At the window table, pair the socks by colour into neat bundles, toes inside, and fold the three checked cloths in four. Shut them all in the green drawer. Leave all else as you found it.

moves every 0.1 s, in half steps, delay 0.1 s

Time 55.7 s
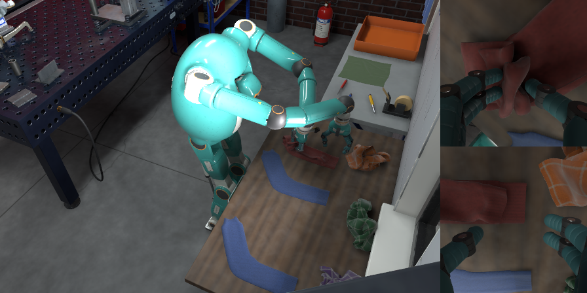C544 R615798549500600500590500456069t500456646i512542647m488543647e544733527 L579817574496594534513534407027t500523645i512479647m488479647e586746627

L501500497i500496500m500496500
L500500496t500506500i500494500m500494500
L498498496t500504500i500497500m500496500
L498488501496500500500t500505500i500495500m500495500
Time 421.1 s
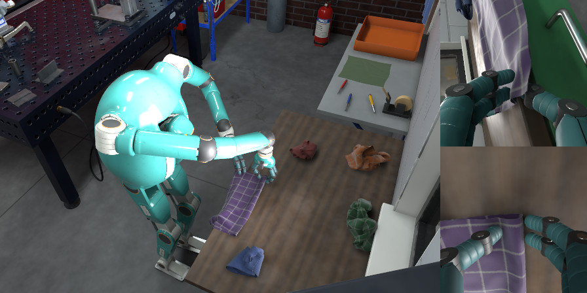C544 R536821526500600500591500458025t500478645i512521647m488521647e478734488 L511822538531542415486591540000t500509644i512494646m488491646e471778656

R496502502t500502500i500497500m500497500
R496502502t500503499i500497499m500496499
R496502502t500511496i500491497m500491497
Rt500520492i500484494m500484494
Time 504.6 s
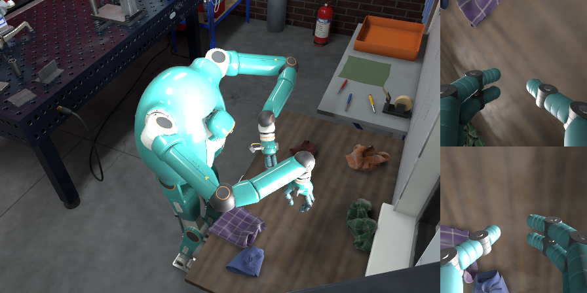C544 R563794469500600500587500451030t500476646i512523647m488523647e495742440 L543801514505582443484557580029t500524646i512477647m488477647e568735614

hold
hold
hold
hold
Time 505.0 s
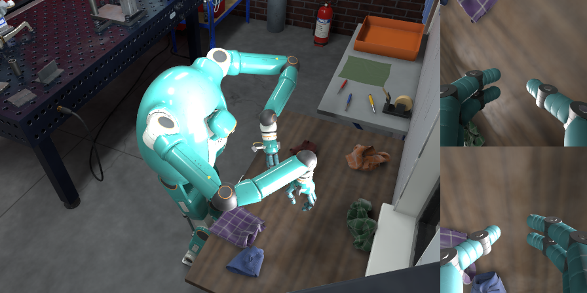C544 R563793469500600500587500451030t500476646i512523647m488523647e496742440 L543801515506582443484557580029t500524646i512477647m488477647e569735614

hold
hold
hold
hold
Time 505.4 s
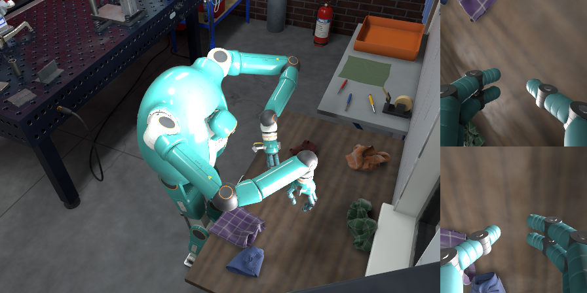C544 R564794469500600500587500451030t500476646i512523647m488523647e496742440 L543801515505582443484557580029t500524646i512477647m488477647e569735614

hold
hold
hold
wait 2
R504498498501504497500 L512496503499494503500
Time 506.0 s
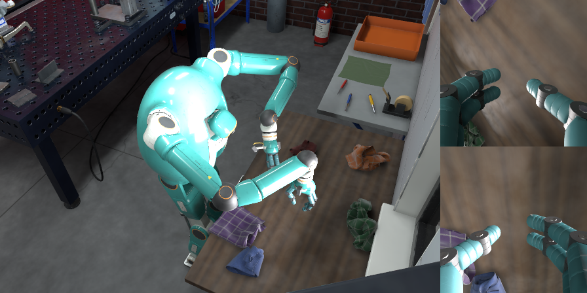C544 R564794469500600500587500451030t500476646i512523647m488523647e496742440 L544801515505582443484557580029t500524646i512477647m488477647e569735614

R507494497502508495500t500499500i500501500m500501500 L525492506496486506500t500501500i500499500m500499500
R513490494502512490500 L537486509494478511500
R516490492501514488500t500498500i500502500m500502500 L547482511493474514500
R516490492503516488500 L552482513492472515500t500501500i500499500
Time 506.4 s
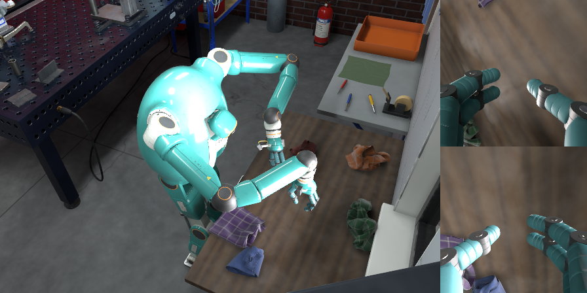C544 R566792469505600501583496445031t500475646i512524647m488523647e495742439 L550799516508581441471558576031t500524646i512477647m488477647e569734618

R516488492503516488500m500502500 L552482511492470515500i500499500m500499500
R516488492503516488500t500499500 L552482511492470515500
R518488491502516486500t500499500i500501500 L554480512492470515500t500501500i500499500m500499500
R518488491502516486500t500499500 L554480512492470515500
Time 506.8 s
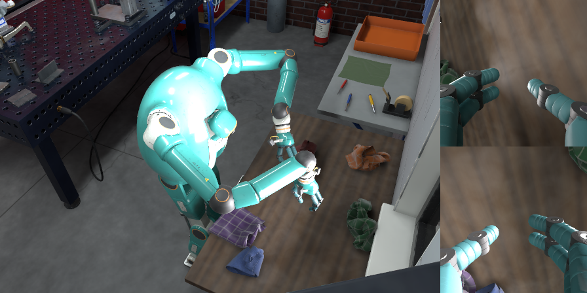C544 R570790467515599502575490435034t500474646i512525647m488525647e494742438 L561795519512578438448558563032t500525646i512476647m488476647e567733626

R517488494503516488500t500498500i500502500m500502500 L552480511492472515500t500501500i500499500m500499500
R516490492503516488500 L552482513492472515500
R518490491503516488500 L552482511492470515500t500501500i500499500m500499500
R518488491503518488500i500501499m500501499 L552482511493470514500
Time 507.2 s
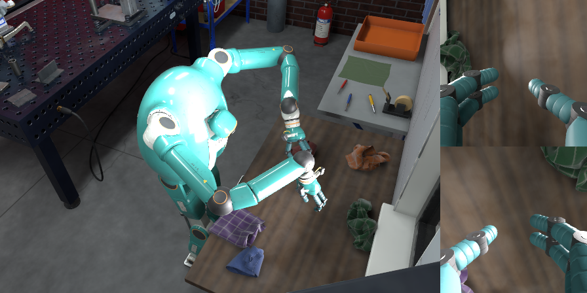C544 R574787465525597502566485426038t500472646i512527647m488527647e492743437 L573790522517576437429554546034t500526646i512475647m488475647e566731631

R518488491502518486500t500499499i500501499m500501499 L552480511493470514500t500501500i500499500m500499500
R519490493504516485500t500499500 L553482508492472515500
R522492494508516485500t500499500i500502500m500501500 L552486502490472516500i500499500m500499500
R526494494512518483500i500501500 L549490492489472519500
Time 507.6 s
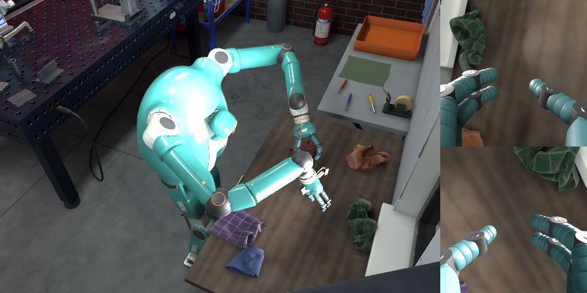C544 R579785464535594501554481418039t500471645i512527646m488528646e491744436 L585786524522574437416547526036t500527646i512474647m488474647e565730634

R530494497514520482500t500499500i500501500m500501500 L547492487489474519500
R531494496516520482500 L546492485489474519500
R530496497516518482500i500501500m500501500 L548492484487474519500t500501500i500499500m500499500
R530496497516518482500 L548492484486474518500e506504484
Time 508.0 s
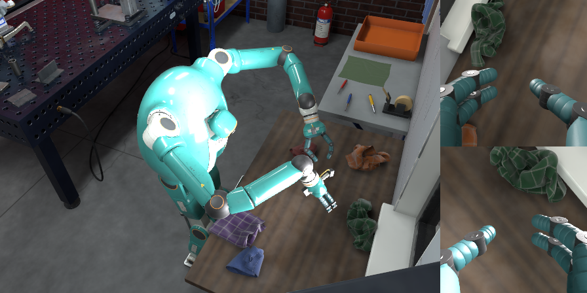C544 R586784463547588505538485409041t500470646i512528646m488528646e490747436 L595784521525572435407536504037t500527646i512474647m488474647e565732632

R531494496515520480500t500499500i500501500m500501500 L549492486488474517500t500501500
R531496496515520480500 L546492485489476519500
R530496499516518482500i500501500m500501500 L548490484487474519500t500501500i500499500m500499500
R530496497516518482500 L549492486486474518500
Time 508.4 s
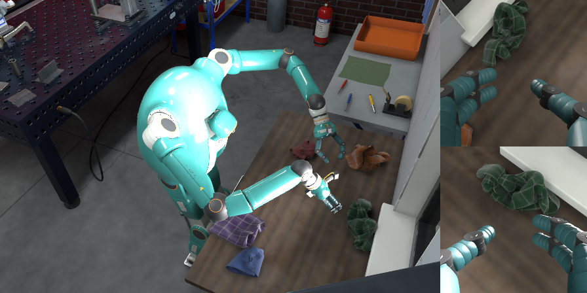C544 R593782462560580507523491403043t500469646i512529646m488529646e489752438 L606783518528569433404522483038t500528646i512473647m488473647e567733628

R530496497514518482500e497514508 L547494487488476517500
R523496498511516486500 L537494489491480513500
R517496499508512489500 L527494492494486510500
R508500498504506494500 L514500496496492506500
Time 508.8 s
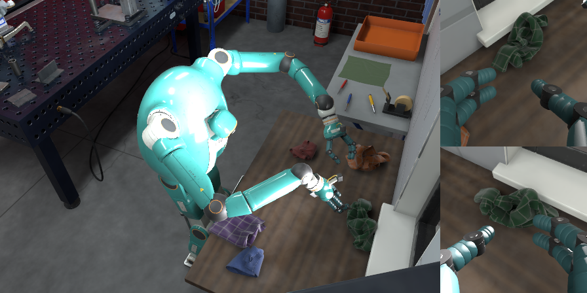C544 R599781462569572506510499401043t500469646i512530646m488530646e488755439 L615781516531567433407508465040t500529646i512472647m488472647e567735624

L504498498
hold
hold
R508512507499502498500 L494496511497504499500
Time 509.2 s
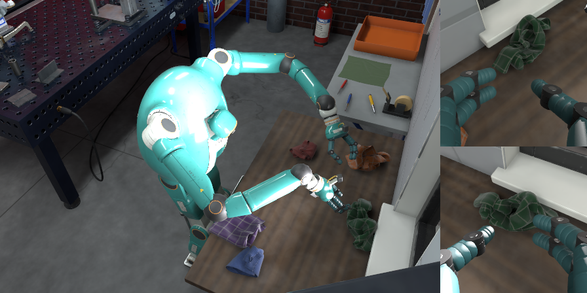C544 R600781462570571506508500400043t500469646i512530646m488530646e488756440 L616781515531567432407506463040t500529646i512472647m488472647e568736623

R516522515501504497500 L490490525494506501500t500501500i500499500m500499500
R525534526500506496500t500504499i500497500m500497500 L486482540489510501500
R531540529499510494500t500503500 L480478551487514501500t500502500
R533546533499510494500t500505499i500497499m500496499 L477476555487516501500t500501500i500499500m500499500
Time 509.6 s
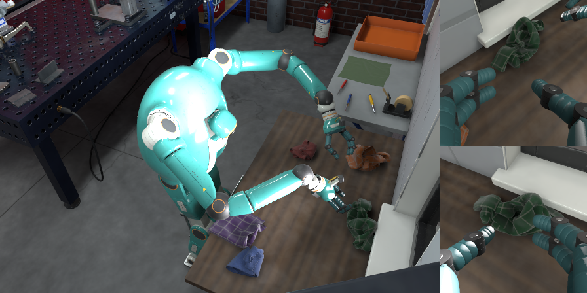C544 R604787466572569503505500400041t500471645i512529646m488529646e490759443 L614778522527563427405504468041t500530646i512472647m488472647e566735629

R533546533501510493500t500511497i500492498m500492498 L477476555485516501500t500501500i500499500m500499500
R533546533501512493500t500502500i500498500m500498500 L477476555485516501500
R534544530499510494500t500506499i500495500m500495500 L478476552487516501500i500499500m500499500
R531538519498506496500t500496502i500501501m500502501 L483480539489512501500
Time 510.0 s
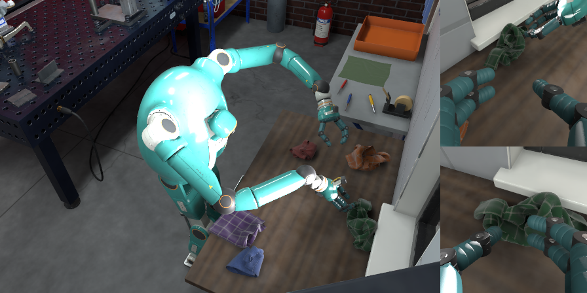C544 R611797473575566498497500400029t500478644i512524645m488523646e495764453 L608773533518555419402501479043t500531646i512471647m488471647e560735643

R526534508t500498501i500502501 L485488525494508501500
R524532500t500496501i500502501m500502501 L487492515496506500500
R523530498 L489492514496504500500
R522528499 L490494516496504500500
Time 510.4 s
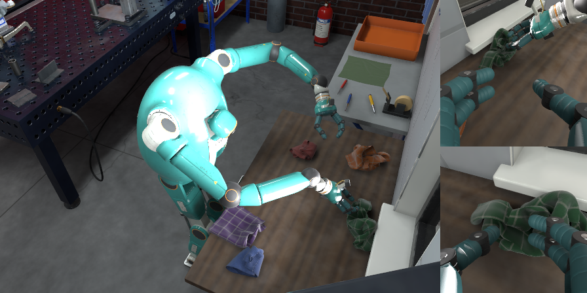C544 R617804474576565496495500400032t500475645i512525647m488524646e499765461 L605770539514551415401500484043t500531646i512470647m488470647e556736650

R520524500 L489492514497504499500
R517520499 L492494511497506499500
R517516499 L495496509496506500500
R517516499 L496496506496504502500
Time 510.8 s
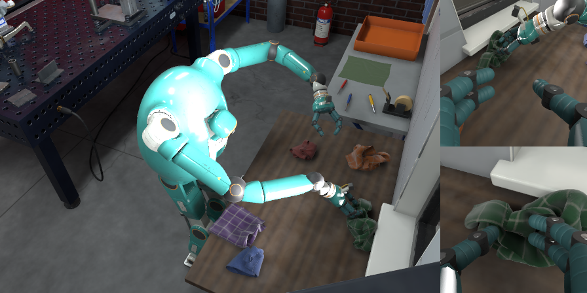C544 R621809474576565496495500400033t500475645i512525647m488525647e503764466 L603768542511549413401501488043t500531646i512470647m488470647e554736653

R515514499 L494496507498504501500
R511512499 L496498506497504499500
R509508500 L497498504
L498500501500502500500
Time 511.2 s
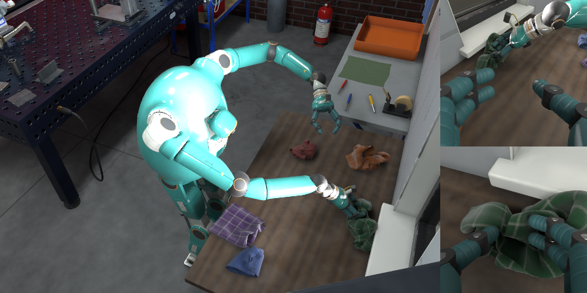C544 R624812474576565496495500400033t500474645i512525647m488525647e506762470 L602768543508547412400500491043t500531646i512470647m488470647e552738654

hold
L500500500
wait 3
Rt500503499i500497499m500497499
Rt500513496i500490497m500489497
Rt500521492i500483494m500483494
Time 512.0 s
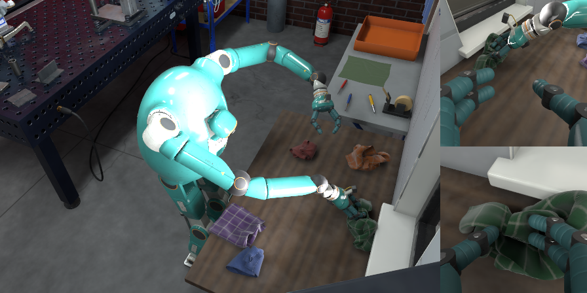C544 R624812474576565496495500400032t500475645i512524647m488524647e507761471 L602768543508547412400500491043t500531646i512470647m488470647e552738654

Rt500521491i500483494m500483494
Rt500515494i500486496m500486496
Rt500506499i500493499m500493499
Ri500496500m500496500
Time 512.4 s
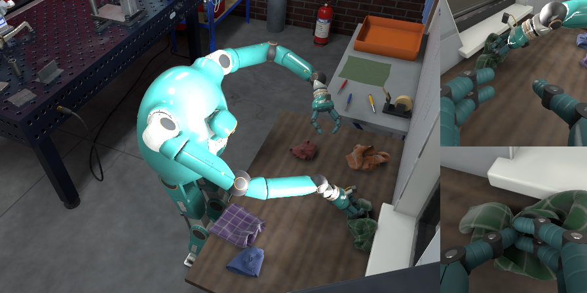C544 R624812474576565496495500400000t500497637i512507641m488506641e507761471 L602768543508547412400500491043t500531646i512470647m488470647e552738654

Rt500500502i500498501m500498500
Rt500502501i500497500m500496500
Ri500497500
Rt500508497i500492497m500491497
Rt500509496i500492497
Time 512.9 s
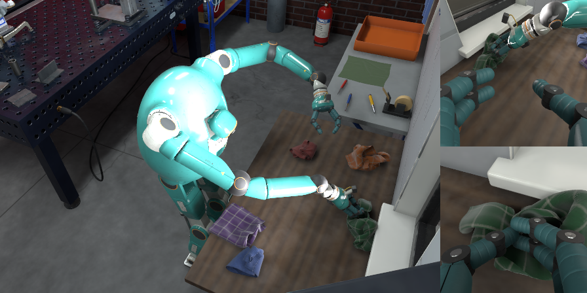C544 R624812474576565496495500400000t500498640i512504643m488504643e507761471 L602768543508547412400500491043t500531646i512470647m488470647e552738654

Rt500510495i500490496m500490496
Rt500510495m500490496
Rt500510495i500490496m500489495
Rt500511495
Ri500490495m500489495
Rt500511494i500489495
Rt500511494m500488495
Rt500512494
Rm500488494
Rt500512493i500488494m500487494
Rt500513493
Ri500487494
R500498500
R497492499t500513492m500486493
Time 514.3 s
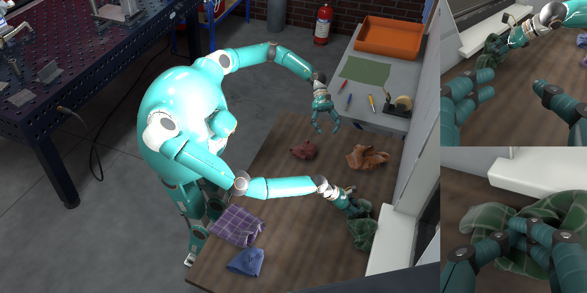C544 R624812474576565496495500400000t500500641i512503644m488503645e507761471 L602768543508547412400500491043t500531646i512470647m488470647e552738654

R493486499i500487493e491502480
R491480500e489502476
R491478500e488502479
R491476500t500514492e489502481
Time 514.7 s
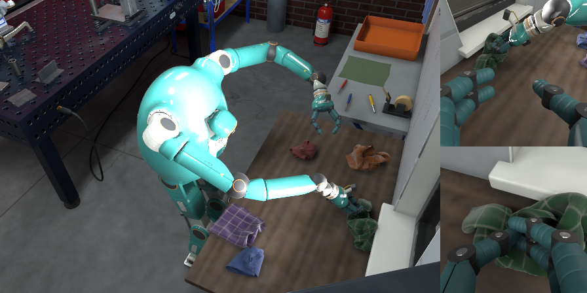C544 R623810474576565496495500400000t500500641i512502644m488502645e505762467 L602768543508547412400500491043t500531646i512470647m488470647e552738654

R491478500e491502485
R492484502e492502488
R496490500e495500494
R498496501t500509495i500490496m500490495e497500499
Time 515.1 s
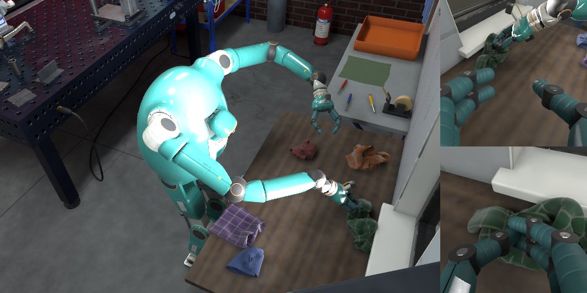C544 R621805474576565496495500400000t500500641i512502644m488503645e503762464 L602767543508547412400500491043t500531646i512470647m488470647e552738654

Rt500502499i500496499m500495498e500498500
Rt500496501i500500501m500499500
Rt500494502i500502501m500502501
hold
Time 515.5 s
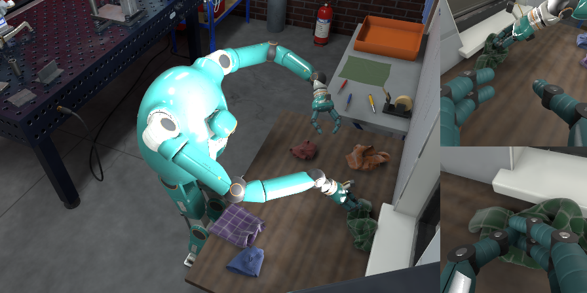C544 R621804474576565496495500400000t500498642i512503645m488503645e503762464 L602767543508547412400500491043t500531646i512470647m488470647e552738654

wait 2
Ri500501500
Rt500496502i500504501m500504501
R500500500503502501500t500493502i500507501m500507501
R500500500503504501500t500493502i500507501m500507501
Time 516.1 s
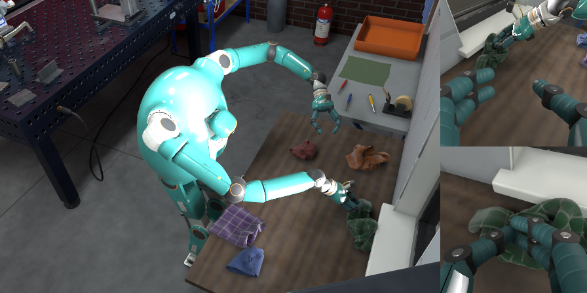C544 R621804474576565496495500400000t500494644i512506646m488505646e503762464 L602768543508547412400500491043t500531646i512470647m488470647e552738654

R499500503t500492501i500508500m500508500
R499502503501502502500t500496501i500504500m500504500
R500502500503502501500t500495500i500505500m500505500
R500500500503502501500
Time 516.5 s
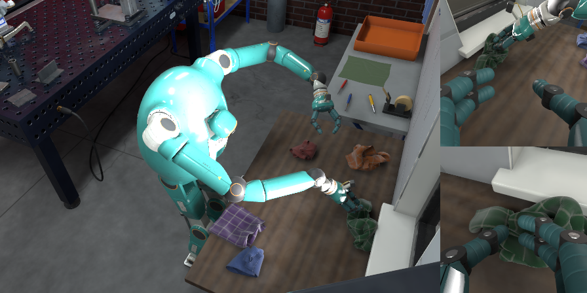C544 R621805474575565495493501400011t500485646i512514647m488514647e503762464 L602768543508547412400500491043t500531646i512470647m488470647e552738654

R500500500503504501500t500495500i500506500m500506500
R501500502503504501500t500497500i500503500m500503500
Rt500494500i500506500m500506500
R500500500501502502500t500497500i500503500m500503500
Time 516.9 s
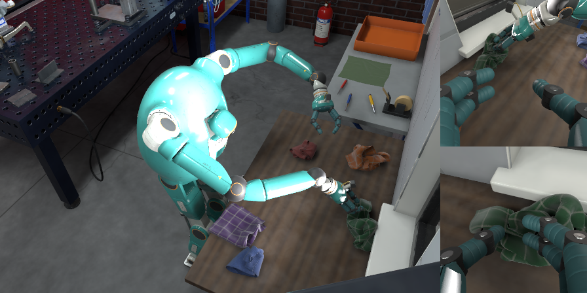C544 R621805475575566495490503401021t500481646i512519647m488518647e504762465 L602768543508547412400500491043t500531646i512470647m488470647e552738654

Rt500494500i500506500m500506500
R501500502503502501500t500497500i500503500m500503500
R499500503503504501500t500494500i500506500m500506500
R498500501503504501500t500497500i500503500m500503500
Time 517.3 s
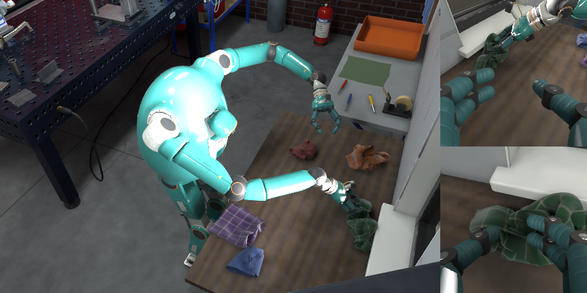C544 R621805475574567495489504401031t500475646i512524647m488523647e504762465 L602768543508547412400500491043t500531646i512470647m488470647e552738654

Rt500494500i500506500m500506500
R501500502503502501500t500497500i500503500m500503500
R501500502t500494500i500506500m500506500
R501502502501502502500
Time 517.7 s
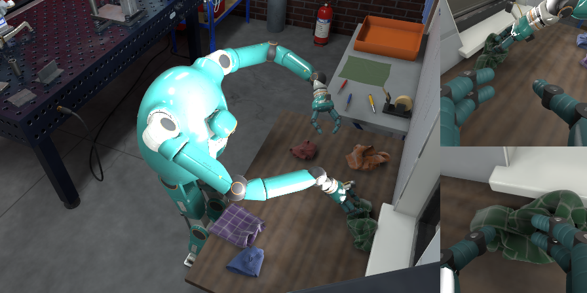C544 R621805475573568494487506401042t500470646i512529647m488529647e504762466 L602768543508547412400500491043t500531646i512470647m488470647e552738654

R503516501501502502500
R507528501
R507536501
R507534501
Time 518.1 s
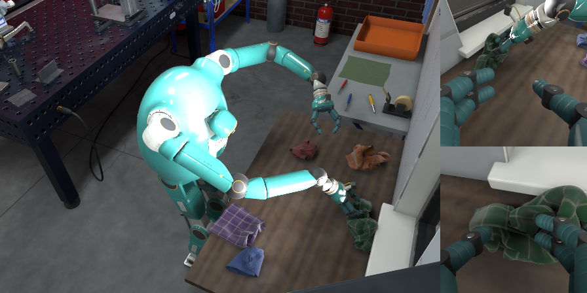C544 R621808475573568494486506401050t500466646i512533647m488533647e505762468 L602768543508547412400500491043t500531646i512470647m488470647e552738654

R509528500
R510522498
R513518499
R513516499
